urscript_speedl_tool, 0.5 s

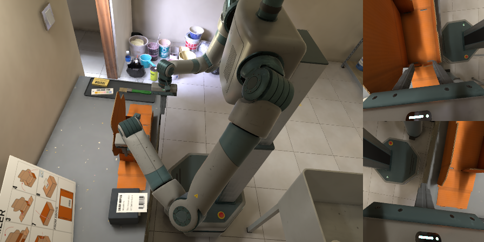R 9 980 879, 0 98 -20, -100 0 -2, 0. L -102 936 575, 0 98 21, 100 0 2, 63. Base. Camera 1012, 9 76 64, 99 -12 0

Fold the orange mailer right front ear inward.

speedl(in_tool([0.037, 0.086, 0.010, -0.01, 0.00, 0.00]), a=5) # right
rq_move(186) # right
speedl(in_tool([0.000, -0.001, 0.000, 0.00, 0.00, 0.00]), a=5) # left
rq_move(130) # left
set_base([0.000, 0.000, 0.000])
